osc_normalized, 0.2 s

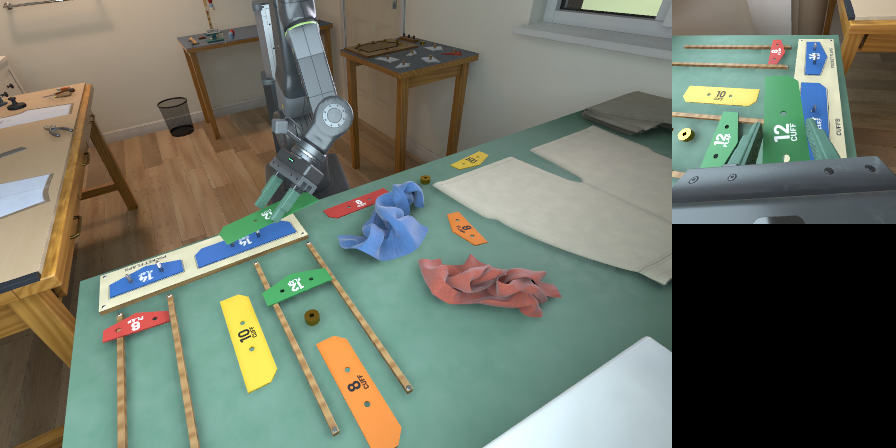R 409 -99 888, 35 -70 -62, -90 -45 0, 54. Base. Camera 1024 -43 1302, -78 10 -61, 18 98 -8

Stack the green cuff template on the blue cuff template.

[-0.088, -0.201, -0.074, -0.008, 0.006, -0.142, 0.16, 0.000, 0.000, 0.000]
